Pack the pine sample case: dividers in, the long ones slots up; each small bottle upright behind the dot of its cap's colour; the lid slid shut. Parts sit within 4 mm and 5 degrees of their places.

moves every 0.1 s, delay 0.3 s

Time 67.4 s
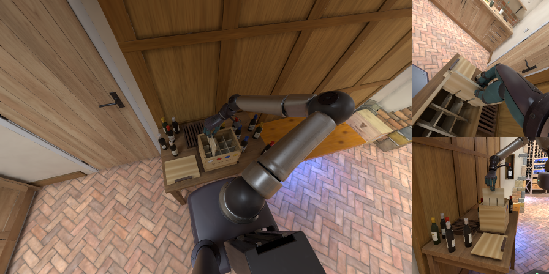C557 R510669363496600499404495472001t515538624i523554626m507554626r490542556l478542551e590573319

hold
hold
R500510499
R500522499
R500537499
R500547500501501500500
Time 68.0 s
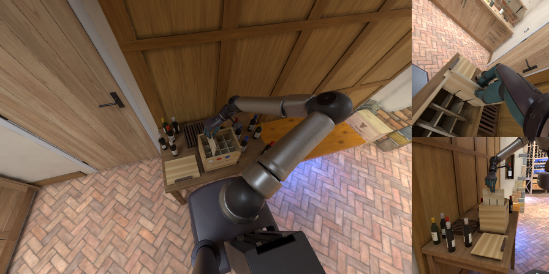C557 R510670363496600499404495472001t515538624i523554626m507554626r490542556l478542551e590574320

R500554499501501499500
R500556499
R499557498501501498500
R499556499
R499552499
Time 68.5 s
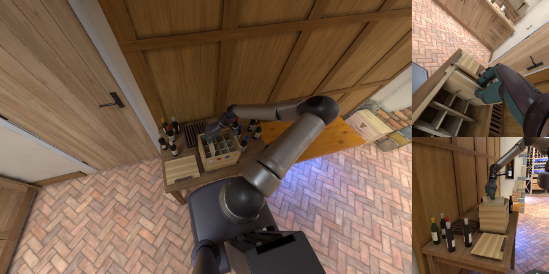C557 R510687363496600499404496472001t515538624i523554626m507554626r490542556l478542551e590583326

R500545499
R500535499
R500525499
R500514499
R500507499
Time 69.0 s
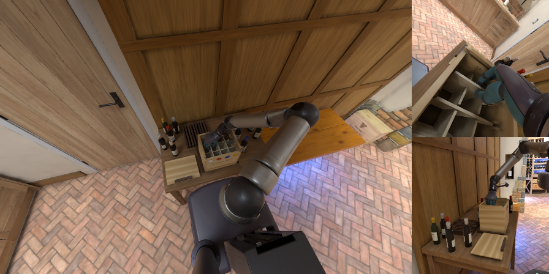C557 R510707363497600499404497473001t515538624i523554626m507554626r490542556l478542551e589596333

hold
hold
hold
R501500500t500506498i500497499m499496498
Rt499500500i500499500m500500501
Rt500498500i500502500m500502500
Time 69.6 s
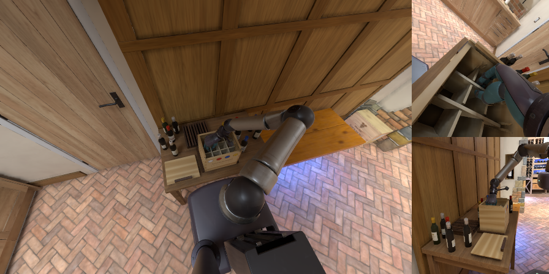C557 R510712363497600500404497473001t515538624i523554626m507554626r490542556l478542551e588601335

Rt500496500i500504500m500504500
R501499499t500495500i500507500m500507499r500499502l500499501
Rt500496500i500506500l501497503
Rt500499500i500503500m500503500r500499506l501498505
Rr500499504l500499503
Rl500500502
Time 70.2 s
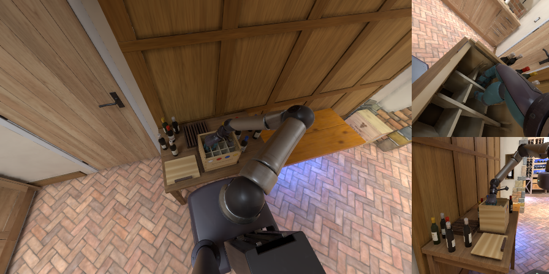C557 R511712363497600500404497473012t515533624i523560626m507560625r490541557l478541552e588601334

R500497499t500495500i500505500m499505500r500500502l500500502
R500484499t500483500i500517500m499517500r500500502
R501467499r500500502
R502449500m500512500r500500502l501500502
R499437499m500509500r500500502
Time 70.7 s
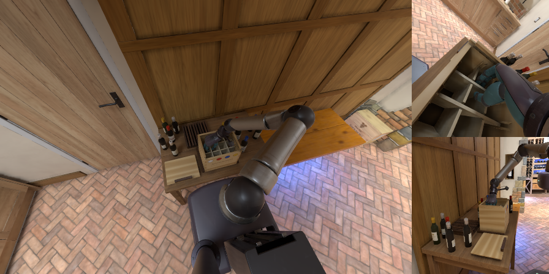C557 R511712363497600500404497473019t515530624i523564626m506564626r490540563l478539556e589601334

R483439502498502499500m500507500r500500502
R465449504495505498500m500502500l500500501
R448459507492508497500m500499500
R438467509489511497500
R432475510488512497500e451489528
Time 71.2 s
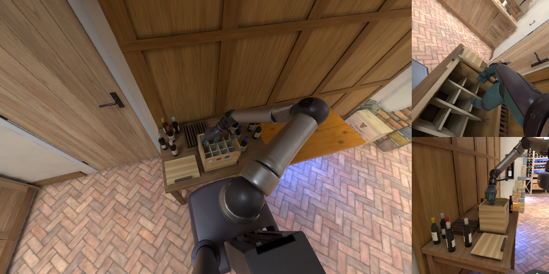C557 R509692364498600499403498474049t515515624i523578626m506580626r490540566l479539559e589588330

R429485510487513498500m500499500
R428497510487513498500
R428508510487514498500
R429516510487514499500
R431522509487514499500
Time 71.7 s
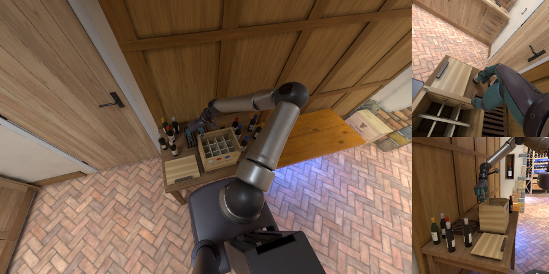C557 R485681367500599484401499489048t515515624i523578626m506579626r490540566l478539559e572580339

R433526509487513500500
R437528509488513500500
R448529507491510501500
R462528505495507501500
R478520502
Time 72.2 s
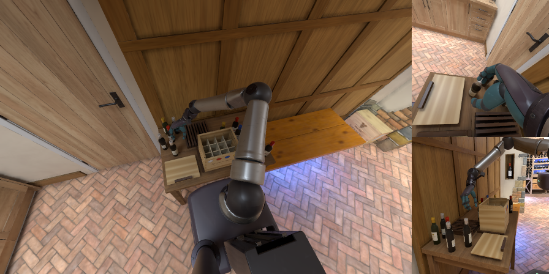C557 R457688371498594466400500507048t515515624i523578626m506578626r490540566l478539559e550589351

R490511500
R497504499
R500501500500500500500
hold
hold
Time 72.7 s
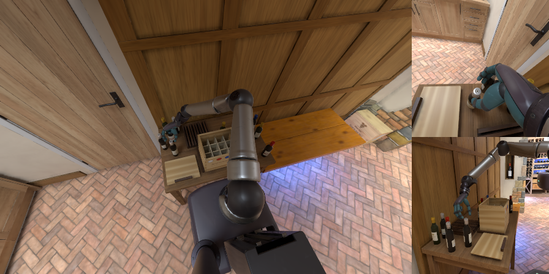C557 R445697372494591460401500515048t515515624i523578626m506578626r490540566l478539559e538600355

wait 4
R502499499
hold
hold
R502510499t500512500i500487500m500488500
R502521499
R502527499t500511500i500486500m500487500
